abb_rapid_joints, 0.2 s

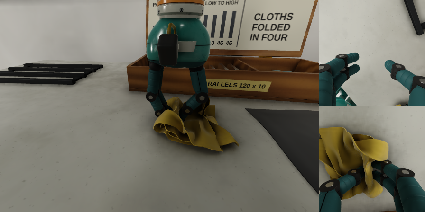R joints 116 35 -95 105 97 -69 4, 403 17 19, -1 1 -100, 5 100 1, 4, tips 0 -16 145, 12 6 147, -12 5 148. L joints 135 103 -112 116 -73 85 5, 399 385 156, -1 1 -100, 87 -50 -2, 44, tips 0 31 146, 12 -30 147, -12 -29 147. Torso joints 440. Base. Head 8 30. Camera 193 13 153, 86 12 -50, 14 -99 0
T_ROB_R: MoveAbsJ [115.6,35.5,-95.2,104.7,96.9,-68.6,4.1], vmax, fine, tool0;
T_ROB_R: g_MoveTo 4.1;
T_ROB_R: Set_thumb [0.0,-15.9,145.4];
T_ROB_R: Set_index [11.5,5.7,147.2];
T_ROB_R: Set_middle [-11.5,5.0,147.8];
T_ROB_L: MoveAbsJ [134.9,102.7,-112.4,115.5,-72.7,85.1,4.9], vmax, fine, tool0;
T_ROB_L: g_MoveTo 43.8;
T_ROB_L: Set_thumb [0.0,31.2,145.6];
T_ROB_L: Set_index [11.5,-30.0,146.8];
T_ROB_L: Set_middle [-11.5,-29.4,147.0];
Set_torso [439.9];
Set_base [0.0,0.0,0.0];
Set_head [8.1,30.0];

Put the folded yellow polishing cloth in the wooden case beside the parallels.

T_ROB_R: MoveAbsJ [115.7,35.8,-95.0,105.0,97.2,-68.8,4.1], vmax, fine, tool0;
T_ROB_R: g_MoveTo 0.0;
T_ROB_R: Set_thumb [0.0,-6.4,142.0];
T_ROB_R: Set_index [11.5,-3.3,143.2];
T_ROB_R: Set_middle [-11.5,-4.1,143.5];
T_ROB_L: g_MoveTo 43.4;
T_ROB_L: Set_thumb [0.0,31.9,145.6];
T_ROB_L: Set_index [11.5,-29.7,146.8];
T_ROB_L: Set_middle [-11.5,-29.6,147.0];
Set_base [0.0,0.1,0.0];
